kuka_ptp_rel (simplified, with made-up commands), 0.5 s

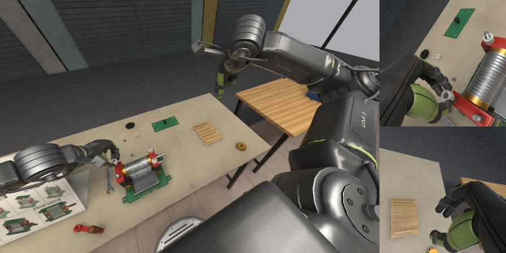R joints 109 72 -82 125 -107 105 -99, 414 -337 1156, 1 1 -100, 82 -57 0, 29, tips 15 24 125, 24 69 126, 6 69 125, -10 40 66, -22 39 59. L joints 92 51 -100 125 -125 56 -125, 438 111 978, 1 -1 -100, -86 51 -1, 12, tips 15 -31 124, 24 -58 126, 6 -58 125, -10 -43 56, -22 -42 51. Torso joints 455. Base. Head -28 47. Camera 93 -38 1423, 60 -32 -73, -47 -88 0

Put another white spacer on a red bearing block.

R: GRIP(29.4)
L: PTP_REL {A1 -2.84, A2 -0.38, A3 -0.95, A4 -0.91, A5 -3.75, A6 -1.43, A7 1.00}
L: GRIP(0.0)
L: SET_thumb({thumb_x -0.6, thumb_y 1.9, thumb_z 1.0})
L: SET_index({index_x 0.2, index_y -1.5, index_z 0.8})
